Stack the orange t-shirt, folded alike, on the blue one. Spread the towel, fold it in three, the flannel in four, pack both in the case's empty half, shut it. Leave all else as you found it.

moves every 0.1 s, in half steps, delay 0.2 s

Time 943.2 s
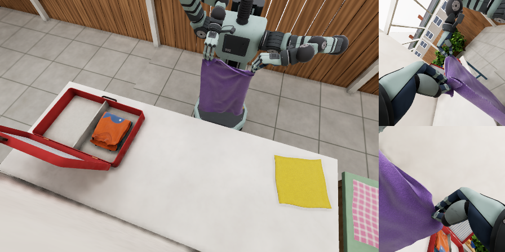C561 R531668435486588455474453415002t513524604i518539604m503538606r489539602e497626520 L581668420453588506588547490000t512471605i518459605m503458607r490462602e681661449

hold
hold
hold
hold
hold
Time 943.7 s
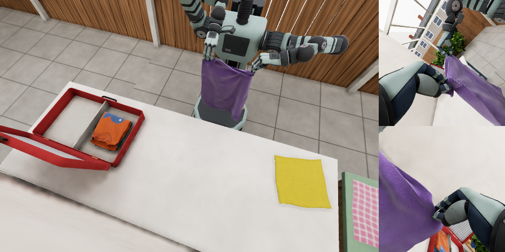C561 R531668435486588456474453415002t513524604i518539604m503538606r489539602e497626520 L581668420453588506588547490000t512471605i518459605m503458607r490462602e681661449

hold
hold
hold
hold
hold
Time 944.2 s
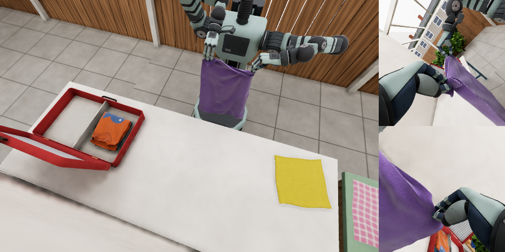C561 R531668435486588456474453415002t513524604i518539604m503538606r489539602e497626520 L581668420453588506588547490000t512471605i518459605m503458607r490462602e681661449

hold
hold
hold
hold
hold
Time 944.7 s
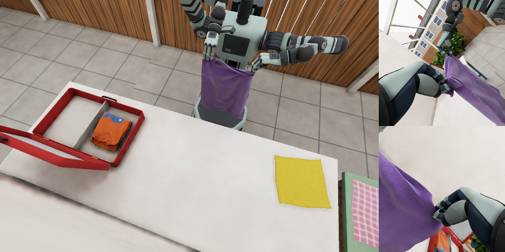C561 R531668435486588456474453415002t513524604i518539604m503538606r489539602e497626520 L581668420453588506588547490000t512471605i518459605m503458607r490462602e681661449

hold
hold
R499504502 L499504502
R499522497501500498500 L499522497499500497500
R496544492503500497500 L499544491498500493500
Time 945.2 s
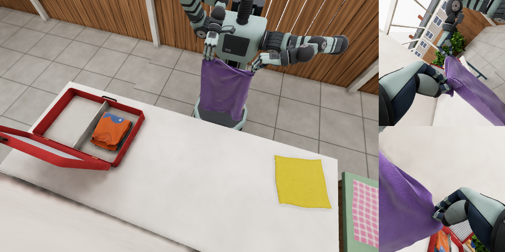C561 R531668435486588455474453415002t513524604i518539604m503538606r489539602e497626519 L581668420453588506588547490000t512471605i518459605m503458607r490462602e681661449

R496566486507502498500 L497566484499500489500
R494580479509504499500 L494580479497500489500
R493586477507504498500 L493584477497500489500
R492586474507504498500e504518438 L492584472499498489500
R492584474507504498500e505522434 L491582472499498491500
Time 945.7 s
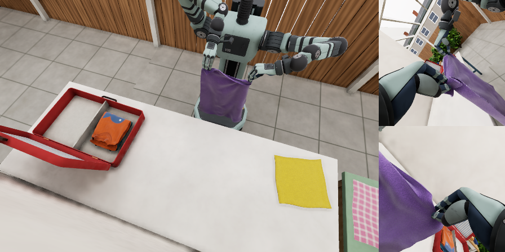C561 R530684431487591460471458414002t513524604i518539604m503538606r489539602e499627510 L580685415461592505591540489000t512471605i518459605m503458607r490462602e679662446

R491582472505504497500e509522436 L489582469498500493500
R489580469505504497500e522514446 L491580465498500493500
R488580466504504499500e526516448 L489580463e477518469
R486578461503506499500 L488578460499498496500
R484578459503506499500 L487576458499498496500
